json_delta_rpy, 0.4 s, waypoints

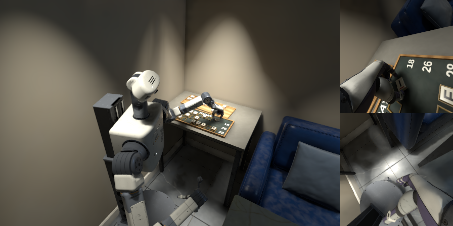R 285 -30 622, -74 26 -62, 68 25 -69, 96, tips 15 -12 123, 21 106 124, 4 106 125, -13 107 122, -28 104 102. L 426 620 807, 2 1 -100, -87 -49 -2, 27, tips 15 -18 124, 15 -76 125, 6 -43 74, -10 -40 66, -21 -39 59. Base. Camera 371 -681 1672, -21 81 -54, 97 24 -2

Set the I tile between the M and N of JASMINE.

{"left": {"position": {"x": 1.2, "y": -0.6, "z": -13.9}, "grip": 0.19, "thumb": {"thumb_x": 0.0, "thumb_y": -5.0, "thumb_z": 0.0}, "index": {"index_x": 0.0, "index_y": 4.8, "index_z": 0.0}, "middle": {"middle_x": -0.3, "middle_y": -0.3, "middle_z": -0.1}, "ring": {"ring_x": 0.0, "ring_y": -0.1, "ring_z": 0.2}, "little": {"little_x": 0.2, "little_y": 0.1, "little_z": 0.0}}, "base": {"forward": 0.1, "left": 0.0, "turn_left": 0.0}}
